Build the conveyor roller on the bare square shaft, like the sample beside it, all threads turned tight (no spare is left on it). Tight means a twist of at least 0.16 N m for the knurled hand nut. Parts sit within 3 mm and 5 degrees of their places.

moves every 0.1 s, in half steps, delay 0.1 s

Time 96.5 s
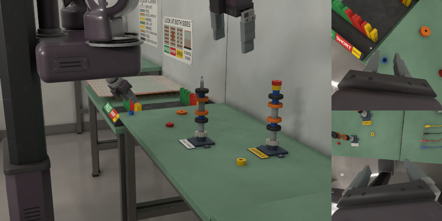C516 R534530494513595530551520417094e481425482 L454622714543575550576499435041e430522644

L501498498
hold
L498500499
L503514499
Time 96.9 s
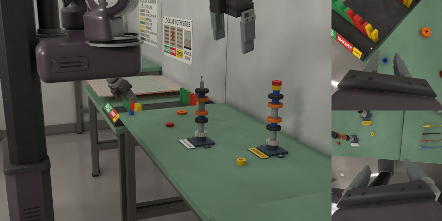C516 R534530494513595530551520416094e481425482 L454622714543575550576500435041e430522643

L504532500
L503546499
L501552498
L499542497
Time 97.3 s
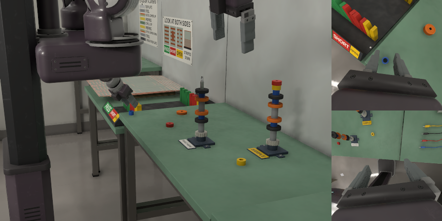C516 R534530494513595530551520416094e480425482 L455630714543575550576500435041e430533642

L498528499
L498512499
hold
hold
